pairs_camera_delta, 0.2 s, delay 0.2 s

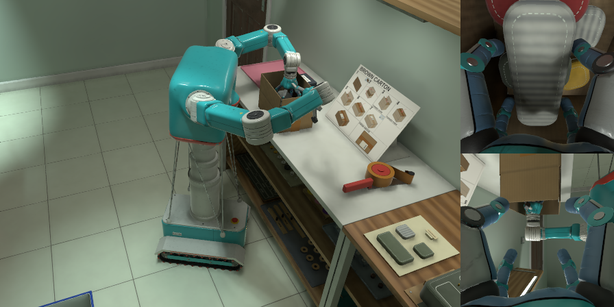R 309 -220 1645, -9 -4 100, -73 -67 -9, 85, tips 0 -49 123, 49 0 123, 0 49 123, -49 0 123. L 288 -275 2050, -2 79 61, -45 54 -71, 98, tips 0 56 123, 55 0 123, 0 -55 123, -55 0 123. Base. Camera 1112, 2 -79 -61

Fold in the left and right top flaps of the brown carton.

R: position x=+0 y=+0 z=+0 grip=+1 thumb thumb_x=+0 thumb_y=+0 thumb_z=+0 index index_x=+0 index_y=+0 index_z=+0 middle middle_x=+0 middle_y=+0 middle_z=+0 ring ring_x=+0 ring_y=+0 ring_z=+0 | L: position x=-1 y=-33 z=-30 grip=-1 thumb thumb_x=+0 thumb_y=+0 thumb_z=+0 index index_x=+0 index_y=+0 index_z=+0 ring ring_x=-1 ring_y=+0 ring_z=+0 | base forward=+0 left=+0 turn_left=+0.0
